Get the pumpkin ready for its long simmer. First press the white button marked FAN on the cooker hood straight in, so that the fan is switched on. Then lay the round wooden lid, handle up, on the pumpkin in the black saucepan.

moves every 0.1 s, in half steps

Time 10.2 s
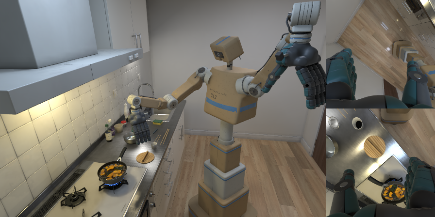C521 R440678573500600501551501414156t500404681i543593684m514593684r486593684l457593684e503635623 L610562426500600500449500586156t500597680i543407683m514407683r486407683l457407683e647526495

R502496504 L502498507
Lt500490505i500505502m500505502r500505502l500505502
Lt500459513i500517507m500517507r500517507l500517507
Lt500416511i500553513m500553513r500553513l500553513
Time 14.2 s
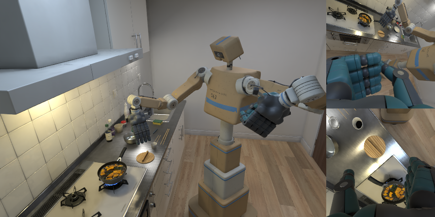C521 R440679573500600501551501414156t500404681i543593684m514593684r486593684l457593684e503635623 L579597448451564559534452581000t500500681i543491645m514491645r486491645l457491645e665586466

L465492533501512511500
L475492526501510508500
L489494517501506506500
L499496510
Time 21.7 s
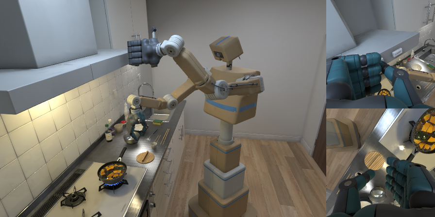C521 R440678573500600501408501460033t500469680i543528683m514528683r486528683l457528683e503635623 L456533520424521562565525572000t500501681i543491645m514491645r486491645l457491645e562577499

hold
hold
Lt500496498
hold
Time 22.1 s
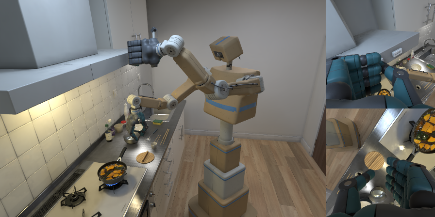C521 R440678573500600501408501460033t500469680i543528683m514528683r486528683l457528683e503635623 L456533520424521562565525572000t500501681i543491645m514491645r486491645l457491645e562577499

hold
hold
Lt500496498
hold
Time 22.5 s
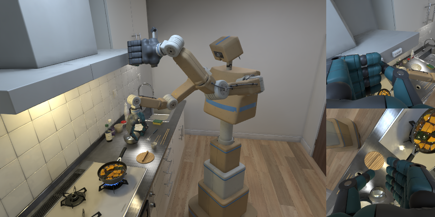C521 R440678573500600501408501460033t500469680i543528683m514528683r486528683l457528683e503635623 L456533520424521562565525572000t500500680i543491645m514491645r486491645l457491645e562577499

hold
hold
R502512504499504504500 L517498498t500496499
R499528507496510507500 L535498493
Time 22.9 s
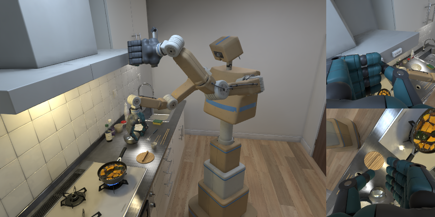C521 R439679573499600501408499461033t500469680i543528683m514528683r486528683l457528683e503636623 L457533520424521561565525572000t500499680i543491645m514491645r486491645l457491645e563578498

R503546513497518510500 L559500479
R507550514496524515500 L578502466t500501500
R517554520497530516500 L584508443t500503501
R525550526500532516500 L583512426
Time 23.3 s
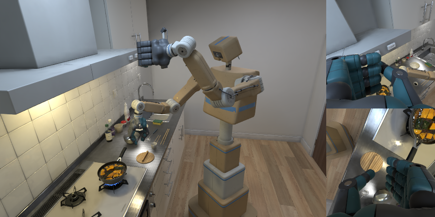C521 R440691577490599499403490478033t500469680i543528683m514528683r486528683l457528683e510648628 L470534512423521560564525573000t500498680i543491645m514491645r486491645l457491645e570585488

R531550531500532516500 L575516419
R534552534500532516500 L569518420
R530552536500534516500 L563518427
R526550535498532514500 L557514438
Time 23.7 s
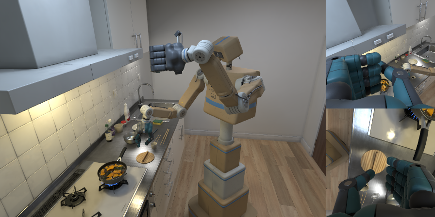C521 R446702583478598503403478503033t500469680i543528683m514528683r486528683l457528683e523661633 L485538495423521561564525573000t500499680i543491645m514491645r486491645l457491645e583589477

R514546533500528513500 L543508455
R504538527500526513500 L529504472
R497526519499520510500 L512502489
R497516513499512507500 L503500500
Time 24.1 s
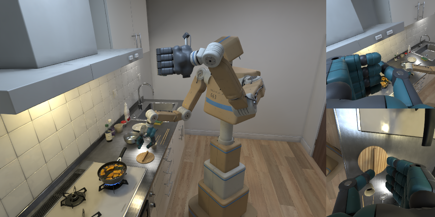C521 R447711589470595507407469521033t500469680i543528683m514528683r486528683l457528683e531667635 L491540487424521561565525572000t500499680i543491645m514491645r486491645l457491645e589589473

R498506509500506503500
hold
hold
hold
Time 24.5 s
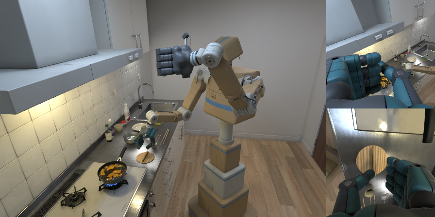C521 R447712590469595508408468524033t500469680i543528683m514528683r486528683l457528683e532668635 L491540487424521561565525572000t500499680i543491645m514491645r486491645l457491645e589589473

hold
hold
R502496504
L501496508
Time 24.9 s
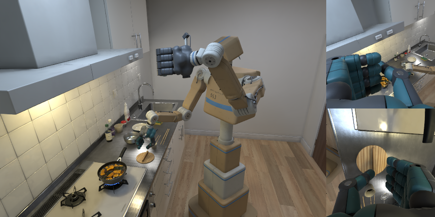C521 R447712590469595508408468524033t500469680i543528683m514528683r486528683l457528683e532668635 L491540487424521561565525572000t500499680i543491645m514491645r486491645l457491645e589589473

R502496504
R502496504
hold
hold
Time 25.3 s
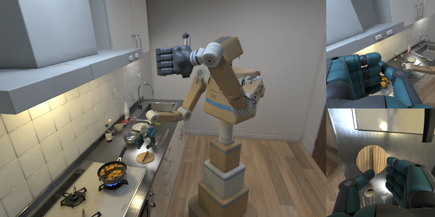C521 R447712590469595508408468524033t500469680i543528683m514528683r486528683l457528683e532668635 L491540488424521561565525572000t500499680i543491645m514491645r486491645l457491645e589589474

hold
hold
hold
hold
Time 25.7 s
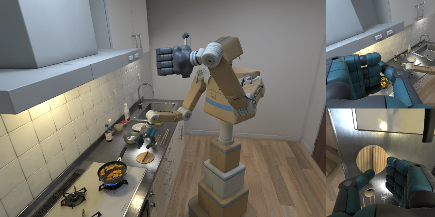C521 R447712590469595508408468524033t500469680i543528683m514528683r486528683l457528683e532668635 L491540488424521561565525572000t500499680i543491645m514491645r486491645l457491645e589589474

hold
hold
hold
hold
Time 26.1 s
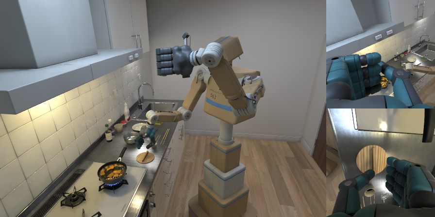C521 R447712590469595508408468524033t500469680i543528683m514528683r486528683l457528683e532668635 L491540488424521561565525572000t500499680i543491645m514491645r486491645l457491645e589589474

hold
hold
hold
hold
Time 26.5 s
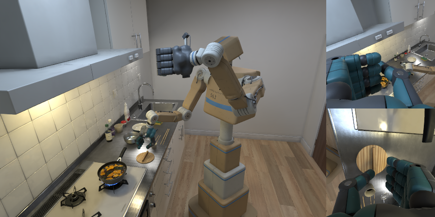C521 R447712590469595508408468524033t500469680i543528683m514528683r486528683l457528683e532668635 L491540488424521561565525572000t500499680i543491645m514491645r486491645l457491645e589589474

hold
hold
hold
hold
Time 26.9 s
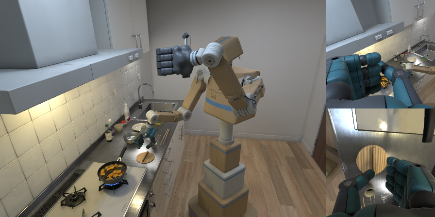C521 R447712590469595508408468524033t500469680i543528683m514528683r486528683l457528683e532668635 L491540488424521561565525572000t500499680i543491645m514491645r486491645l457491645e589589474

hold
hold
hold
hold
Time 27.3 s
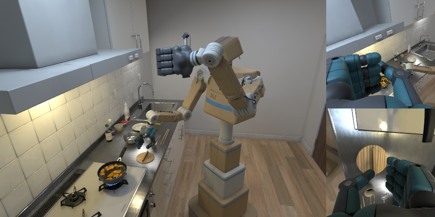C521 R447712590469595508408468524033t500469680i543528683m514528683r486528683l457528683e532668635 L491540488424521561565525572000t500499680i543491645m514491645r486491645l457491645e589589474

hold
hold
hold
hold
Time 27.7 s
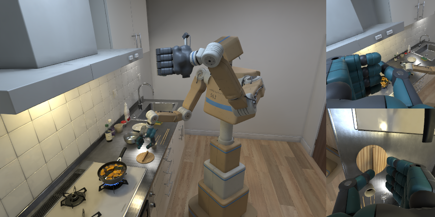C521 R447712590469595508408468524033t500469680i543528683m514528683r486528683l457528683e532668635 L491540488424521561565525572000t500499680i543491645m514491645r486491645l457491645e589589474

hold
hold
hold
hold
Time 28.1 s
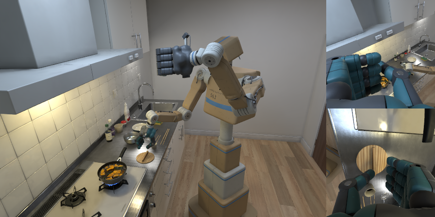C521 R447712590469595508408468524033t500469680i543528683m514528683r486528683l457528683e532668635 L491540488424521561565525572000t500499680i543491645m514491645r486491645l457491645e589589474

hold
hold
hold
hold
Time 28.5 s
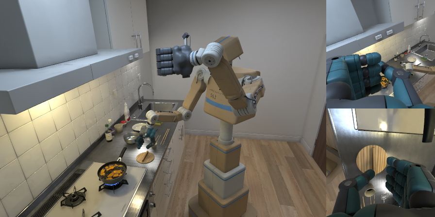C521 R447712590469595508408468524033t500469680i543528683m514528683r486528683l457528683e532668635 L491540488424521561565525572000t500499680i543491645m514491645r486491645l457491645e589589474

R502512501
R503528500
R504548498
R503558497
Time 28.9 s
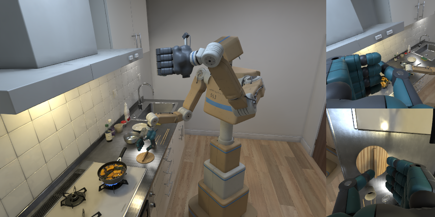C521 R447718589469595508408468524033t500469680i543528683m514528683r486528683l457528683e533668634 L491540488424521561565525572000t500499680i543491645m514491645r486491645l457491645e589589474

R503560500
R503552500t500503500i500498500m500498500r500498500l500498500
R503542503t500505500i500495500m500495500r500495500l500495500
R502530504
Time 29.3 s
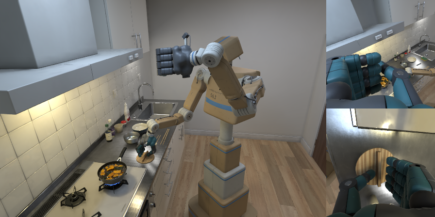C521 R447730588470595509408468523029t500471680i543526683m514526683r486526683l457526683e534669633 L491540488424521561565525572000t500499680i543491645m514491645r486491645l457491645e589589474

R502516504t500505500i500495500m500495500r500495500l500495500
R502506501t500505500i500495500m500495500r500495500l500495500
Rt500504500i500495500m500495500r500495500l500495500
R500502503t500501500i500499500m500499500r500499500l500499500
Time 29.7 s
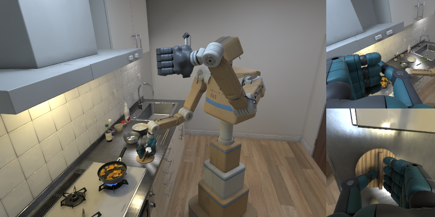C521 R447732588469595508408468523017t500477680i543520683m514520683r486520683l457520683e534669633 L491540488424521561565525572000t500499680i543491645m514491645r486491645l457491645e589589474

Rt500507498i500497499m500497499r500497499l500497499
Rt500514495i500494498m500494498r500494498l500494498
Rt500519492i500492497m500492497r500492497l500492497
Ri500493498m500493498r500493498l500493498 L503496505
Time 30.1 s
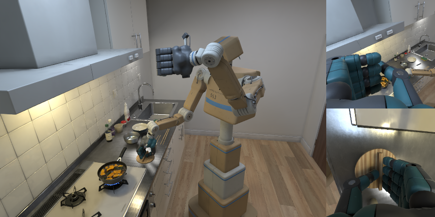C521 R447733588469595508408468523008t500483678i543516682m514516682r486516682l457516682e534669633 L491540488424521561565524572000t500499680i543491645m514491645r486491645l457491645e589589474

Ri500493498m500493498r500493498l500493498
Rt500514494
hold
hold
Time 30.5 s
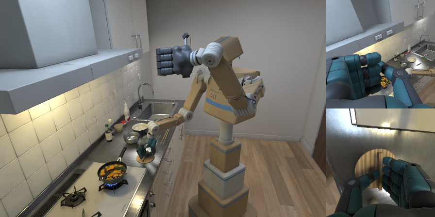C521 R447733588469595508408468523007t500483678i543516683m514516683r486516683l457516683e535669634 L491540488424521561565525572000t500499680i543491645m514491645r486491645l457491645e589589474

hold
hold
hold
hold
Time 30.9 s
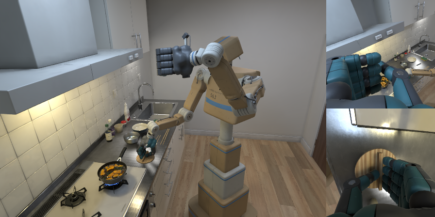C521 R447733588469595508408468523007t500483678i543516683m514516683r486516683l457516683e535669634 L491540488424521561565525572000t500499680i543491645m514491645r486491645l457491645e589589474

hold
hold
hold
hold
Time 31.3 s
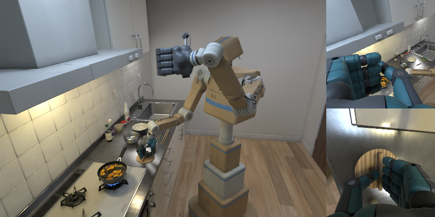C521 R447733588469595508408468523007t500483678i543516683m514516683r486516683l457516683e535669634 L491540488424521561565525572000t500499680i543491645m514491645r486491645l457491645e589589474

hold
hold
hold
hold
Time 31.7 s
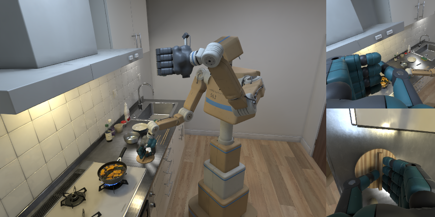C521 R447733588469595508408468523007t500483678i543516683m514516683r486516683l457516683e535669634 L491540488424521561565525572000t500499680i543491645m514491645r486491645l457491645e589589474

hold
hold
hold
hold
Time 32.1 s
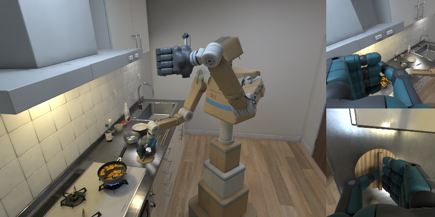C521 R447733588469595508408468523007t500483678i543516683m514516683r486516683l457516683e535669634 L491540488424521561565525572000t500499680i543491645m514491645r486491645l457491645e589589474

hold
hold
hold
hold
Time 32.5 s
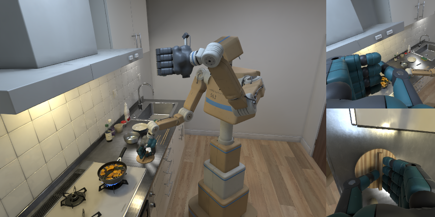C521 R447733588469595508408468523007t500483678i543516683m514516683r486516683l457516683e535669634 L491540488424521561565525572000t500499680i543491645m514491645r486491645l457491645e589589474

hold
hold
hold
hold
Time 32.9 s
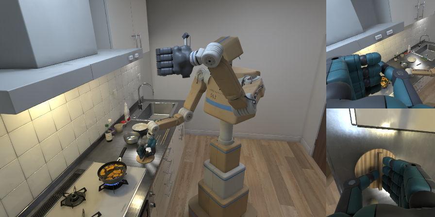C521 R447733588469595508408468523007t500483678i543516683m514516683r486516683l457516683e535669634 L491540488424521561565525572000t500499680i543491645m514491645r486491645l457491645e589589474

hold
hold
hold
hold
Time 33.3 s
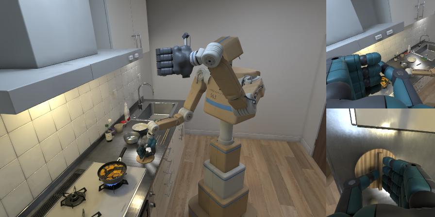C521 R447733588469595508408468523007t500483678i543516683m514516683r486516683l457516683e535669634 L491540488424521561565525572000t500499680i543491645m514491645r486491645l457491645e589589474

Rt500513495i500492497m500492497r500492497l500492497
hold
hold
hold
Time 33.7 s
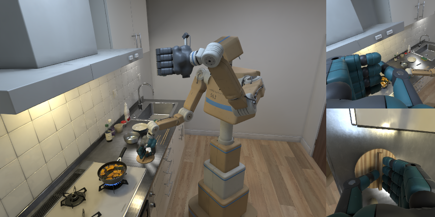C521 R447733588469595508408468523007t500483678i543516682m514516682r486516682l457516682e535669634 L491540488424521561565525572000t500499680i543491645m514491645r486491645l457491645e589589474

hold
hold
hold
R502480504
